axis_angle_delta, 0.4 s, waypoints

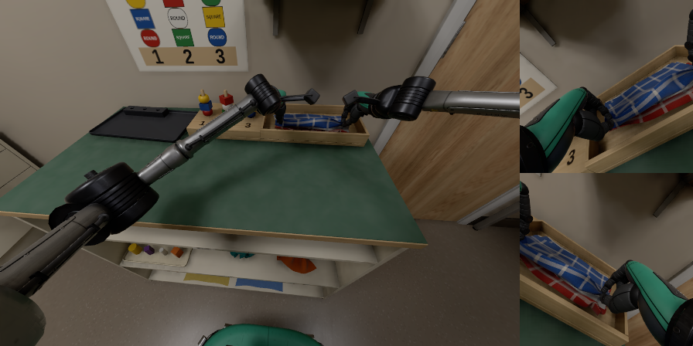R 725 -206 56, 34 11 -93, 94 2 35, 0, tips 13 40 123, 17 53 124, 6 45 63, -10 43 56, -22 42 51. L 732 -2 56, 34 -12 -93, -94 5 -34, 0, tips 16 -40 123, 18 -54 124, 7 -45 63, -10 -43 56, -22 -42 51. Base. Head 6 31. Camera 205 8 355, 68 8 -73, 9 -100 -3

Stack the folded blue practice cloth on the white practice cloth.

right position: -0.1 0.0 -0.1; thumb: 0.4 2.2 -0.9; index: 0.4 -2.0 -1.0; middle: 0.0 0.0 0.1; ring: 0.0 0.0 0.0; little: 0.1 -0.1 0.1
left position: -0.1 0.1 -0.1; thumb: 0.2 -2.1 -0.9; index: 0.2 2.0 -0.9; middle: 0.0 0.0 0.0; ring: 0.0 0.0 0.1; little: 0.0 0.0 0.0
